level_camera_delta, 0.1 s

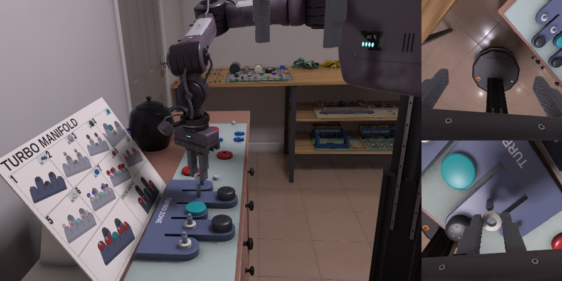R -50 390 800, 0 100 1, -74 0 68, 25. L 106 40 478, 0 100 0, -56 0 83, 110. Camera 475, -2 35 93, 100 5 0

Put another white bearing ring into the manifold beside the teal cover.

R499513495499498500495 L500499501500500500500
